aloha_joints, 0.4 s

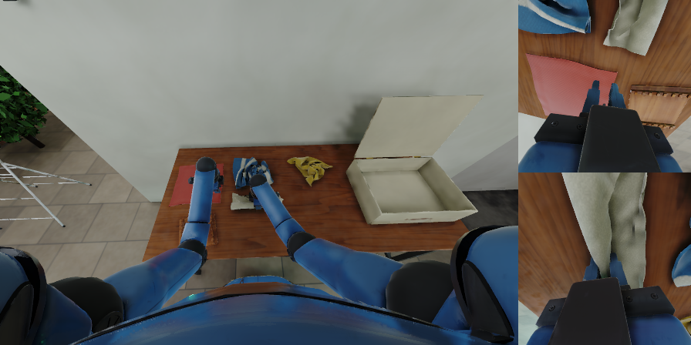R joints -24 21 66 0 -87 -66, 519 -17 20, 0 0 -100, 100 0 0, 22. L joints -4 18 89 -1 -99 -87, 570 188 121, 14 0 -99, -99 0 -14, 21. Torso joints 757. Base. Camera 103 -3 874, 60 -2 -80, -4 -100 0
[-0.061, 0.306, 1.558, -0.012, -1.722, -1.515, 0.22, -0.427, 0.372, 1.148, -0.003, -1.516, -1.145, 0.23, 0.757, 0.000, 0.000, 0.000]

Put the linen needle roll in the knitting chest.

[-0.061, 0.310, 1.550, -0.012, -1.721, -1.515, 0.22, -0.425, 0.371, 1.135, 0.001, -1.504, -1.146, 0.11, 0.756, 0.000, 0.000, 0.000]
